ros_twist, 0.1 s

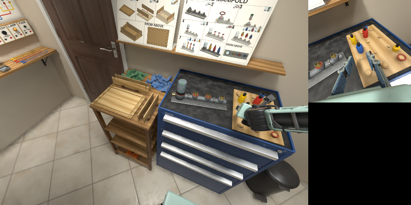R 578 -81 89, 77 -15 -62, -19 -98 -1, 49. Base. Camera -7 167 607, 63 28 -72, 40 -92 0

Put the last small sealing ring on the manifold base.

twist: {linear: {x: -0.059, y: -0.220, z: -0.016}, angular: {x: 0.00, y: 0.04, z: -0.33}}
gripper: {position: 0.049}
cmd_vel: {linear: {x: 0.000, y: 0.000}, angular: {z: 0.00}}
